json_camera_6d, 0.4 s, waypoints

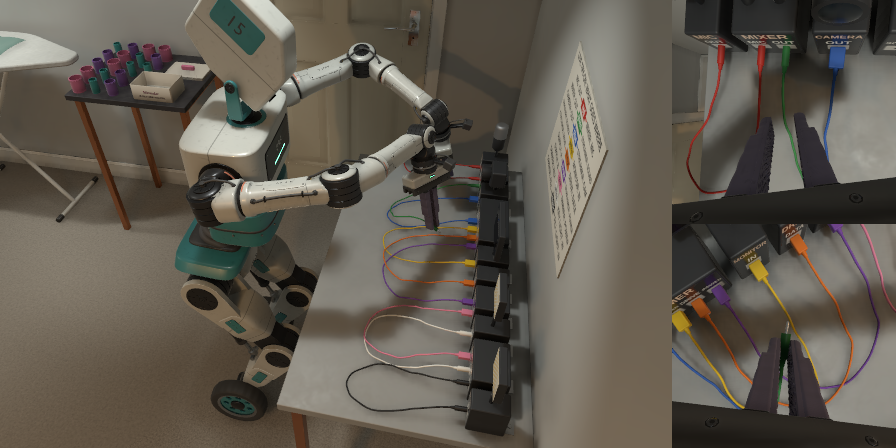R 268 -2 1503, 20 86 47, -81 41 -41, 9. L 360 -176 1728, 31 53 78, 2 82 -57, 24. Base. Camera 1159, -2 -74 -68
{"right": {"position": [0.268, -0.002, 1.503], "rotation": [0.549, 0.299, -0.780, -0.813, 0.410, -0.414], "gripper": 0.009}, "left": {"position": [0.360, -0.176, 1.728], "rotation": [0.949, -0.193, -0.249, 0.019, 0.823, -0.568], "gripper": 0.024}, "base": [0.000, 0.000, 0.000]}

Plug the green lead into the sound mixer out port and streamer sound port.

{"right": {"position": [0.268, -0.002, 1.503], "rotation": [0.549, 0.299, -0.781, -0.812, 0.410, -0.414], "gripper": 0.000}, "left": {"position": [0.265, -0.201, 1.716], "rotation": [0.917, -0.398, -0.020, 0.299, 0.721, -0.626], "gripper": 0.027}, "base": [0.001, 0.000, 0.000]}
